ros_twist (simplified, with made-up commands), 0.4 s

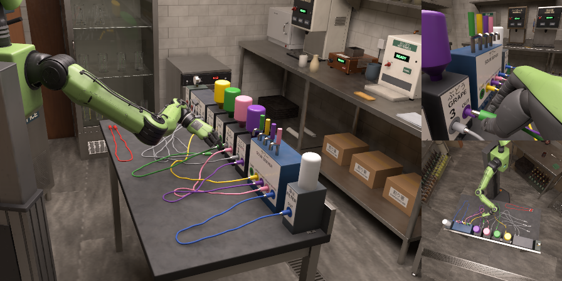R 329 -670 136, 17 -59 -79, -81 -54 23, 3, tips 16 34 125, 16 59 126, 6 45 63, -11 44 56. Base. Camera -1144 -771 845, 90 8 -42, 11 -99 4

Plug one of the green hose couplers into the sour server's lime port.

twist: {linear: {x: -0.001, y: 0.000, z: 0.000}, angular: {x: 0.00, y: 0.00, z: -0.02}}
gripper: {position: 0.000}
thumb: {thumb_x: 0.000, thumb_y: 0.000, thumb_z: 0.000}
index: {index_x: 0.000, index_y: 0.000, index_z: 0.000}
middle: {middle_x: 0.000, middle_y: 0.000, middle_z: 0.000}
ring: {ring_x: 0.000, ring_y: 0.000, ring_z: 0.000}
cmd_vel: {linear: {x: -0.001, y: 0.000}, angular: {z: -0.470}}
